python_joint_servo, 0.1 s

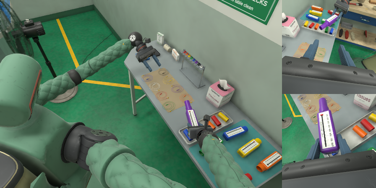R joints 44 125 -77 136 -8 6 -87, 439 -589 149, 74 30 -60, 37 -93 0, 44. L joints 65 3 -52 89 -74 81 -51, 674 -302 295, -48 -73 -48, -81 58 -8, 56. Torso joints 618. Camera -162 -522 1016, 63 24 -74, 32 -95 -3
right.servo_j([0.770, 2.188, -1.352, 2.370, -0.146, 0.111, -1.526])
right.gripper.move(0.044)
left.servo_j([1.128, 0.058, -0.905, 1.545, -1.293, 1.406, -0.893])
left.gripper.move(0.056)
torso.move(0.618)

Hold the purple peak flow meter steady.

right.servo_j([0.716, 2.147, -1.275, 2.341, -0.173, 0.214, -1.558])
right.gripper.move(0.034)
left.servo_j([1.146, -0.035, -0.951, 1.427, -1.280, 1.501, -0.978])
